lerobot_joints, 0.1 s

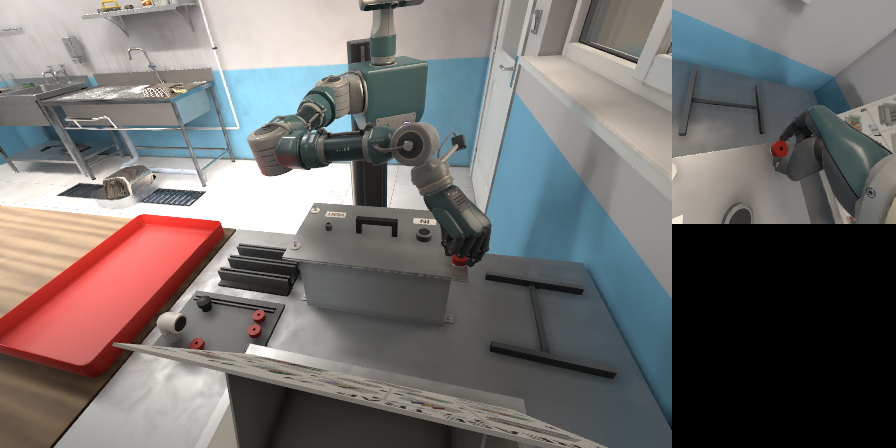R joints 85 41 -77 91 69 -65 29, 646 -90 187, 1 2 -100, 92 39 1, 15, tips 12 26 124, 16 67 126, 7 45 62, -10 43 56, -22 42 51. Torso joints 654. Base. Camera 1012 -395 587, -80 17 -58, 26 96 -9
{"j1.pos": 84.7, "j2.pos": 40.8, "j3.pos": -77.5, "j4.pos": 91.0, "j5.pos": 68.9, "j6.pos": -65.0, "j7.pos": 29.3, "grip.pos": 15, "thumb_x.pos": 12.4, "thumb_y.pos": 26.1, "thumb_z.pos": 124.0, "index_x.pos": 15.9, "index_y.pos": 66.7, "index_z.pos": 125.8, "middle_x.pos": 6.6, "middle_y.pos": 45.0, "middle_z.pos": 62.3, "ring_x.pos": -10.1, "ring_y.pos": 42.9, "ring_z.pos": 55.9, "little_x.pos": -21.8, "little_y.pos": 41.6, "little_z.pos": 50.6, "t1.pos": 653.8, "forward.pos": 0.0, "left.pos": 0.0, "turn_left.pos": 0.0}

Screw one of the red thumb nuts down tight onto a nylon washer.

{"j1.pos": 86.1, "j2.pos": 41.3, "j3.pos": -76.4, "j4.pos": 90.7, "j5.pos": 71.0, "j6.pos": -66.6, "j7.pos": 27.6, "grip.pos": 23, "thumb_x.pos": 14.4, "thumb_y.pos": 18.1, "thumb_z.pos": 124.0, "index_x.pos": 15.9, "index_y.pos": 74.7, "index_z.pos": 125.8, "middle_x.pos": 6.6, "middle_y.pos": 44.0, "middle_z.pos": 66.3, "ring_x.pos": -10.1, "ring_y.pos": 41.9, "ring_z.pos": 59.9, "little_x.pos": -21.8, "little_y.pos": 40.6, "little_z.pos": 53.6, "t1.pos": 653.8, "forward.pos": 0.2, "left.pos": 0.0, "turn_left.pos": 0.0}
